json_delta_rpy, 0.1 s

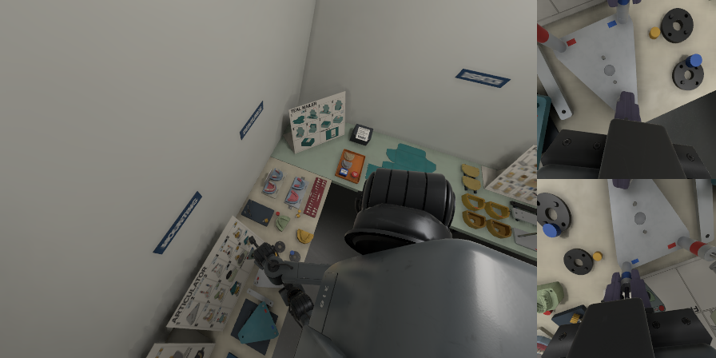R 233 -118 75, 0 0 -100, 22 98 0, 17. L 107 -70 42, 34 -22 -91, -54 -84 0, 0. Base. Camera 188 -58 1019, 21 -43 -88, -90 -43 0

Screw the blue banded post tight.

{"right": {"grip": 0.34}}
